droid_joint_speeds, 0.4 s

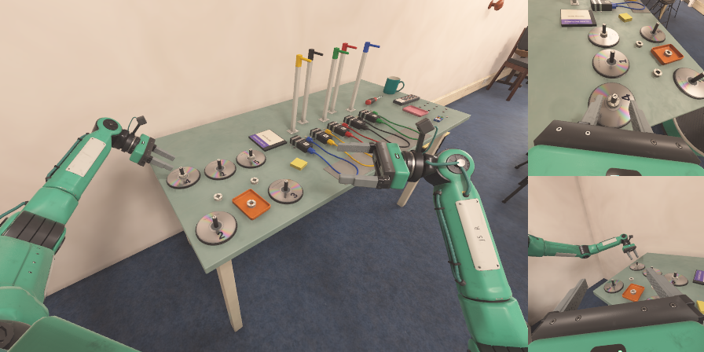R joints 41 17 -20 96 -74 76 -50, 600 -25 264, -9 99 -7, 100 9 2, 110. L joints 45 53 -20 56 99 -87 103, 681 544 81, 34 -67 -66, -89 -45 0, 49. Torso joints 545. Camera 137 26 585, 73 22 -65, 29 -96 0

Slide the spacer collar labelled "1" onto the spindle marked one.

[0.00, 0.00, 0.00, 0.00, 0.00, 0.00, 0.00, 0.00, -0.01, -0.06, -0.02, -0.03, -0.03, 0.05, -0.03, 0.56, 0.000]
